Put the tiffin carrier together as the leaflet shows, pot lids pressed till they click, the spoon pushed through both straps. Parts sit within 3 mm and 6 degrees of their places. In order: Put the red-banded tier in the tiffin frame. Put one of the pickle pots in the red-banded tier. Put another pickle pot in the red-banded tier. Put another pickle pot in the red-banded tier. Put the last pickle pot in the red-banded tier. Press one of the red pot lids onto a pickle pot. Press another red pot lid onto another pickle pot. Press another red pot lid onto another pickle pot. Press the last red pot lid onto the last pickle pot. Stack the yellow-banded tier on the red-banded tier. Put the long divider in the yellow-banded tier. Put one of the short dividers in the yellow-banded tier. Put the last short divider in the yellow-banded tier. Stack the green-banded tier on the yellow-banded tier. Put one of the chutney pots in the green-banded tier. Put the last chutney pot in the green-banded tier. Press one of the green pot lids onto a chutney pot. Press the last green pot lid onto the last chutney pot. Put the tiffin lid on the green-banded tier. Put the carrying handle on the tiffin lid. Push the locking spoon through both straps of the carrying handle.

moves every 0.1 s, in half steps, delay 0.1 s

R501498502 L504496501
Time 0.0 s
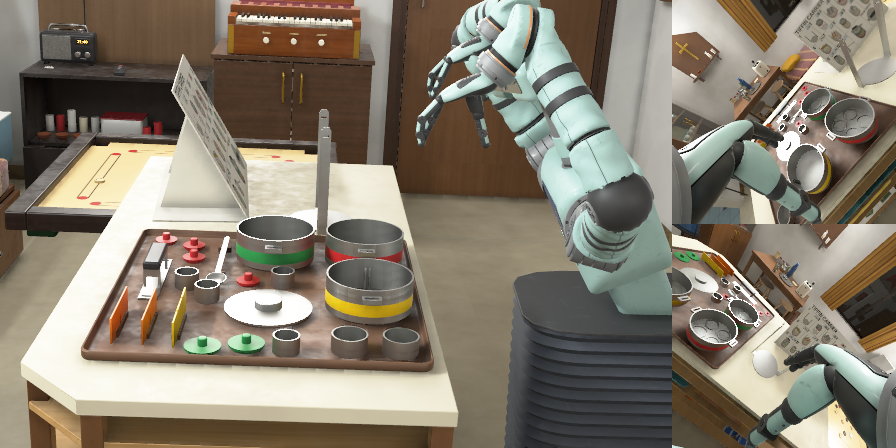C519 R562588707500600500400500504081t513490603i518589604m503590605e576571775 L551590623500600500600500496081t513510603i518411604m503410605e609599585

R506488502e517482507 L508488502e508490500
R510470503499500502500e549446517 L510470503499500502500e525464500
R514452502499500504500e565422519 L514452504e541438502
R512450503e559422513 L514448504499500502500e550424505
R501458502e543434509 L504458501e554422508
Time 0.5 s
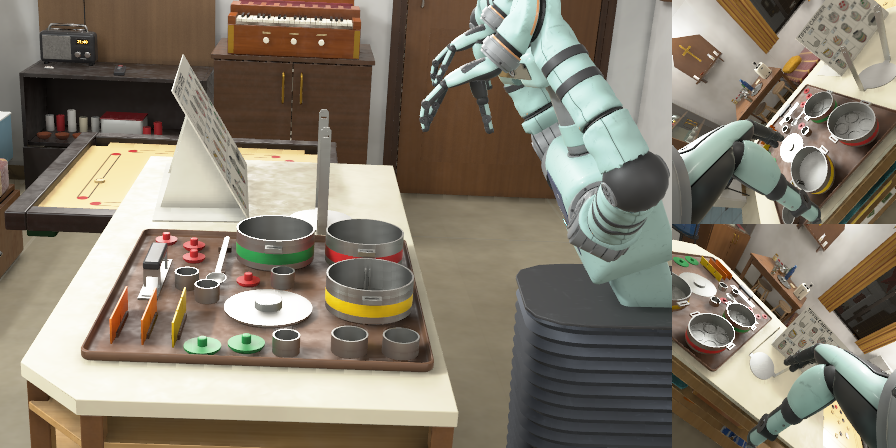C519 R563581707499600500400499504081t513490603i518589604m503590605e586560777 L552582623499600500600501496081t513510603i518411604m503410605e614592585

R491474502499500498500e527452507 L492478500e552428514
R487494503e514476504 L485496500501500498500e543448518
R491502504e503496503 L489504501e521476514
R497500503500500500500
hold
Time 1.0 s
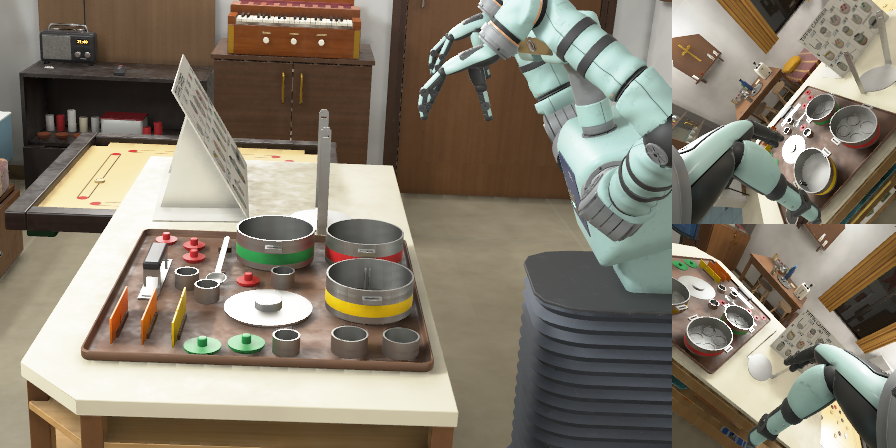C519 R561578707500600500400500504081t513490603i518589604m503590605e594549779 L551579623500600500600500496081t513510603i518411604m503410605e626576589

hold
hold
hold
Ri501500500
Ri502500500m501500500
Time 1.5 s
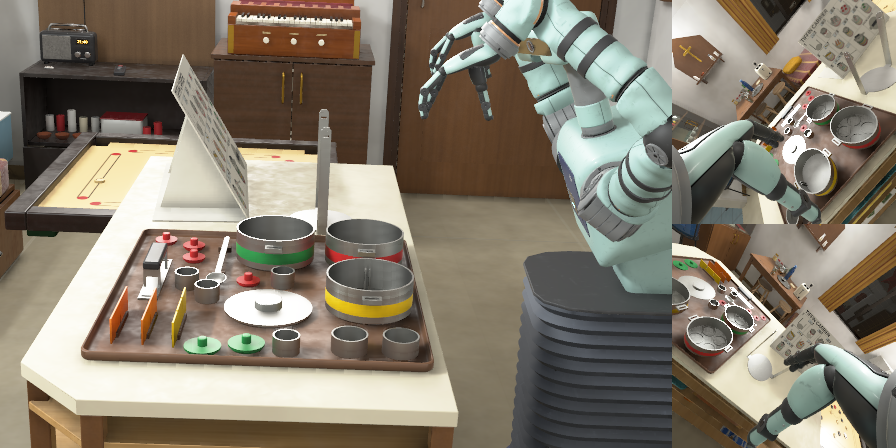C519 R562577707500600500400500504081t513490603i518589604m503590605e594549779 L551579623500600500600500496081t513510603i518411604m503410605e627576589

Rm502500500
hold
hold
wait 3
R504498501498500499500
R503500495493502496500
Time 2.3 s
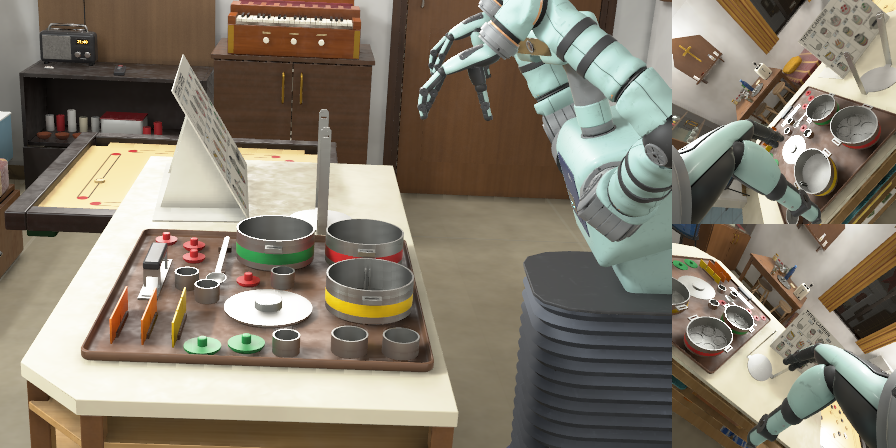C519 R562577707500600500400500504081t513490603i520589604m505590605e594549779 L551579623500600500600500496081t513510603i518411604m503410605e627576589

R506504487486504492500e490504497
R506510477479508486500e490504497
R509512467472510480500e485508496
R513512458463514474500e478514496
R515510450457520466500e476516498
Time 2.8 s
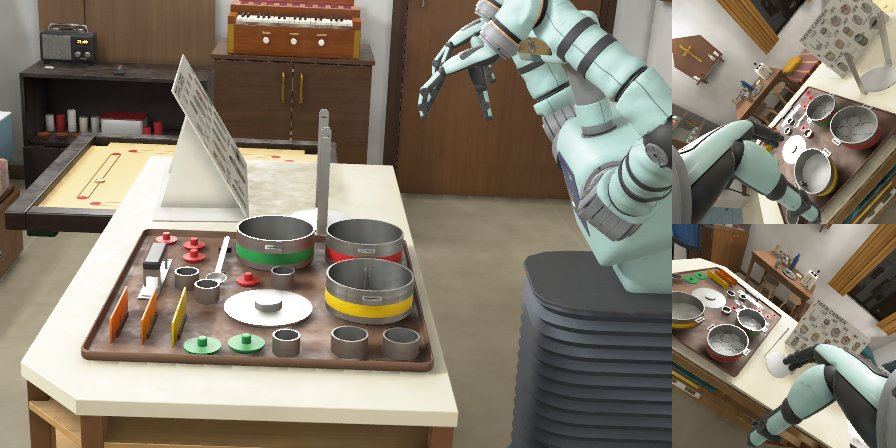C519 R564580700513597481402515510081t513490603i520589604m505590605e592550778 L551579623500600500600500496081t513510603i518411604m503410605e627576589

R519508443451526458500e472520497
R523500436445532448500e469522498
R524492432440538437500e468524498
R523478429439546424500e465528499
R516462430439554409500e461532498
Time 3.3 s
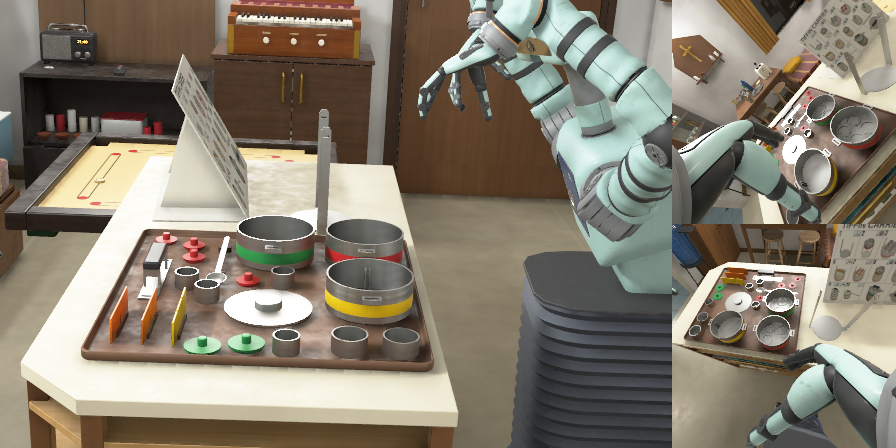C519 R570580680540562432427566517081t513490603i520589604m505590605e585555777 L551579623500600500600500496081t513510603i518411604m503410605e627576589

R505450433443560396500e461534498
R491438440446562382500e461538498
R472430449448562368500e459542499
R452424461451562355500e460544502
R435424472454558343500e461546500
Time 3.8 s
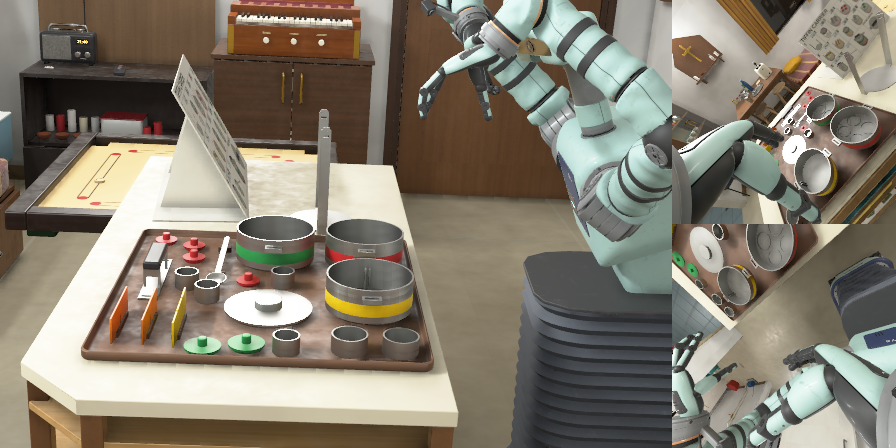C519 R566562662510484402532594488081t513490603i520589604m505590605e576563776 L551579623500600500600500496081t513510603i518411604m503410605e627576589

R417434484454552337500e463548500
R405448498454548339500
R407470508457544350500
R415498517461542366500
R428522520469540382500
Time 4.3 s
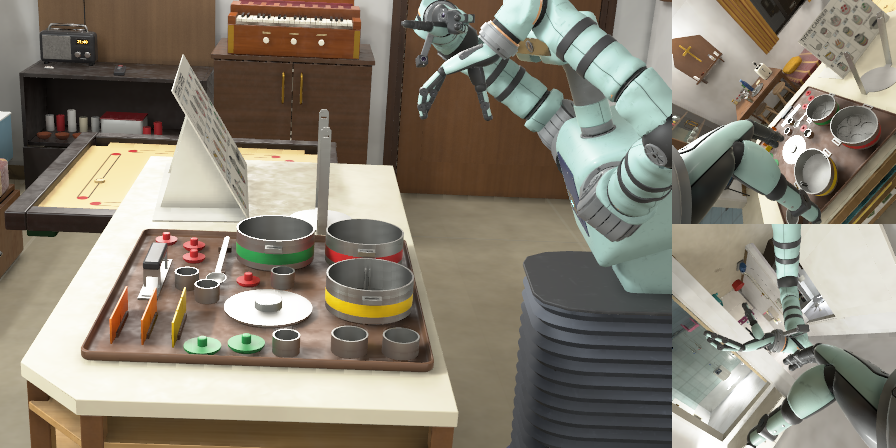C519 R540550659437495423576475440081t513490603i520589604m505590605e568573776 L551579623500600500600500496081t513510603i518411604m503410605e627576589

R442544524479538393500e481534503
R454562527487538401500e483530502
R470576529493536409500e485528502
R486580531499534419500e487524501
R498580531505530427500e490520499
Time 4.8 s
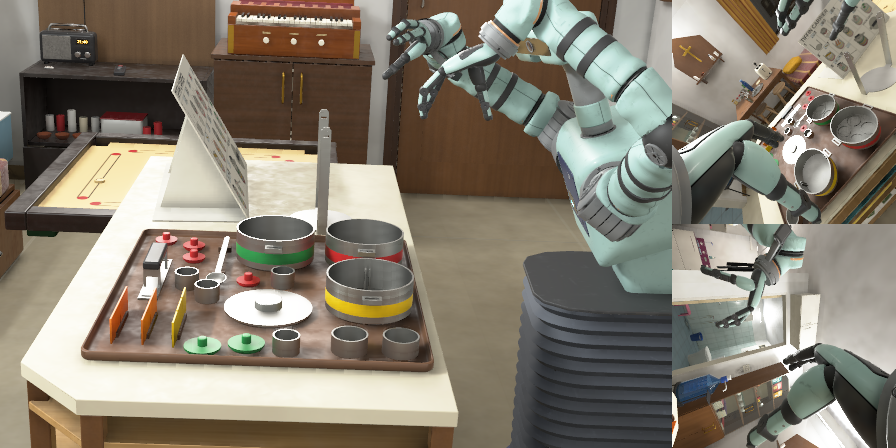C519 R526568666435552444498426433081t513490603i520589604m505590605e564581777 L551579623500600500600500496081t513510603i518411604m503410605e627576589

R508576531509528436500e494514500
R515568531510524445500e494514500
R519558530512520454500e494514500
R520546526512516464500e496508499
R519536522509512473500e495510497
